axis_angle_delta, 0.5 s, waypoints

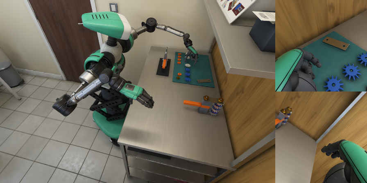R 414 -404 256, 31 0 -95, 95 1 31, 96, tips 15 -12 123, 21 106 124, 4 106 125, -13 107 122, -28 104 102. L 666 310 87, -10 -43 -90, -98 22 0, 46, tips 15 -5 125, 15 -88 126, 6 -44 74, -10 -40 66, -21 -39 59. Base. Camera 539 -857 815, -21 67 -71, 96 29 -1

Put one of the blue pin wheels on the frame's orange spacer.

right position: -0.1 0.0 0.0; rotation: 0.44 -0.01 0.90 0.6; thumb: 0.0 0.0 0.0
left position: 0.6 -0.4 -0.8; rotation: -0.09 -0.84 0.54 0.4; gripper: 4.6; index: 0.0 0.0 0.0; middle: 0.0 0.0 -0.1; ring: 0.0 0.0 -0.1; little: 0.0 -0.1 -0.1
base: 0.0 0.0 0.0
